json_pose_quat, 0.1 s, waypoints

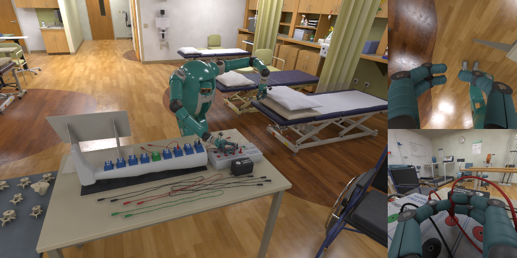R 705 -301 96, 99 12 0, 11 -99 4, 2, tips 0 -11 128, 12 7 130, -12 9 130. L 443 343 196, 0 0 -100, 1 -100 0, 18, tips 0 18 129, 12 -17 131, -12 -17 131. Base. Camera 1408 -1298 912, -65 59 -49, 66 75 2
{"right": {"position": [0.705, -0.301, 0.096], "rotation": [0.027, -0.704, -0.055, -0.708], "gripper": 0.002, "thumb": [0.000, -0.011, 0.128], "index": [0.012, 0.007, 0.130], "middle": [-0.012, 0.009, 0.130]}, "left": {"position": [0.443, 0.343, 0.196], "rotation": [0.000, -1.000, -0.005, -0.002], "gripper": 0.018, "thumb": [0.000, 0.018, 0.129], "index": [0.012, -0.017, 0.131], "middle": [-0.012, -0.017, 0.131]}, "base": [0.000, 0.000, 0.000]}

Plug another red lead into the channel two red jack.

{"right": {"position": [0.705, -0.301, 0.090], "rotation": [0.027, -0.700, -0.051, -0.712], "gripper": 0.000, "thumb": [0.000, 0.005, 0.117], "index": [0.012, -0.007, 0.121], "middle": [-0.012, -0.006, 0.121]}, "left": {"position": [0.443, 0.342, 0.196], "rotation": [0.000, -1.000, -0.001, 0.000], "gripper": 0.019}}
